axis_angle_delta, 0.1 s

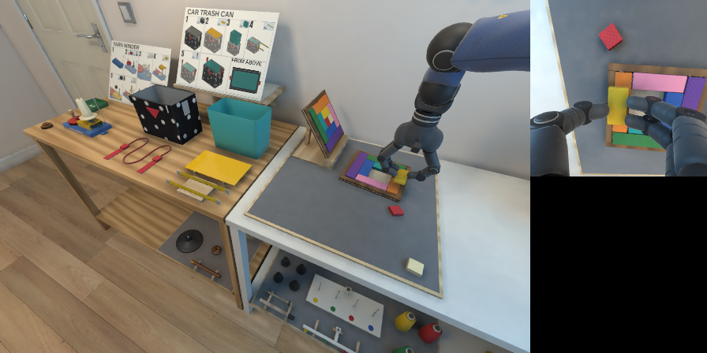R 784 -179 60, -1 -4 -100, 24 97 -5, 23, tips 0 -25 159, 15 20 161, -15 20 160. Base. Camera 135 25 529, 70 26 -66, 35 -94 0

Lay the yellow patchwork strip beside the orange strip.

position: 1.6 3.6 -0.9; rotation: -0.95 0.03 -0.30 1.7; gripper: 0.8; thumb: 0.0 0.7 -0.3; index: 0.0 -0.6 -0.3; middle: 0.0 -0.6 -0.3
base: 0.0 0.0 -0.1
